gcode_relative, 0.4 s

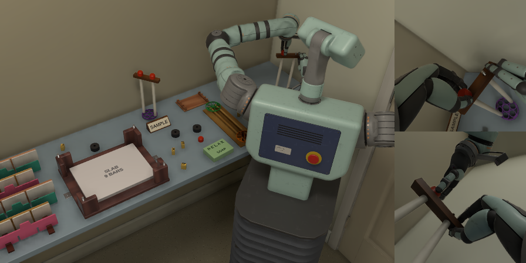R 616 122 198, 90 44 0, 0 0 100, 2, tips 13 28 104, 13 47 106, 5 38 53. L 585 185 221, 1 0 -100, -96 -27 -1, 14, tips 16 -27 104, 19 -54 105, 4 -54 105. Base. Camera -1104 -79 1221, 70 28 -66, 37 -93 0

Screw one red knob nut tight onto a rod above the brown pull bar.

T1 G91 G1 X0.0 Y0.3 Z-0.1 A0.0 B0.0 C0.0 S0.0
T2 G91 G1 X0.4 Y0.6 Z0.3 A0.1 B0.1 C-20.5 S0.2
T2 M100 (thumb) -0.5 -3.3 -2.2
T2 M100 (index) 0.1 3.3 -0.7
T2 M100 (middle) 0.7 2.3 -0.9
